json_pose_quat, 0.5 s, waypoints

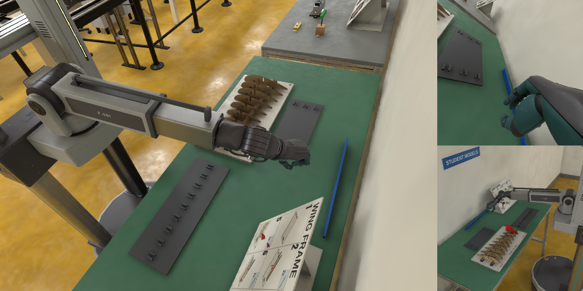R 770 148 94, 17 5 -98, 64 76 15, 17, tips 15 32 121, 24 63 123, 6 63 123, -8 32 78, -18 32 70. Base. Camera 841 -403 794, -36 58 -74, 91 41 -12
{"arm": {"position": [0.770, 0.148, 0.094], "rotation": [0.069, 0.346, 0.934, 0.054], "gripper": 0.017, "thumb": [0.015, 0.032, 0.121], "index": [0.024, 0.063, 0.123], "middle": [0.006, 0.063, 0.123], "ring": [-0.008, 0.032, 0.078], "little": [-0.018, 0.032, 0.070]}, "base": [0.000, 0.000, 0.000]}

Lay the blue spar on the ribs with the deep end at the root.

{"arm": {"position": [0.853, 0.179, 0.067], "rotation": [-0.048, 0.567, 0.816, 0.104], "thumb": [0.015, 0.031, 0.121], "index": [0.024, 0.064, 0.123], "ring": [-0.009, 0.032, 0.078], "little": [-0.017, 0.032, 0.070]}}
